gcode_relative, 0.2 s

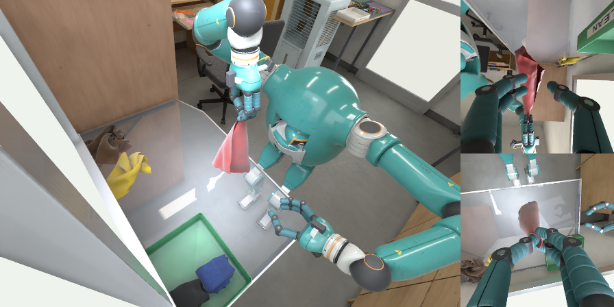R 446 -32 1186, -6 14 -99, 16 98 13, 0, tips 0 -4 145, 12 5 148, -12 2 146. L 490 189 1020, -8 -91 -40, 100 -8 -1, 30, tips 0 24 145, 12 -23 146, -12 -23 146. Base. Camera 814 227 1574, -50 -38 -78, -71 69 12

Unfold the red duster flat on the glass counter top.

T1 G91 G1 X-1.3 Y-0.4 Z-2.1 A-1.7 B-1.2 C6.5 S0.0
T2 G91 G1 X0.0 Y0.0 Z0.0 A0.0 B0.0 C0.0 S30.8
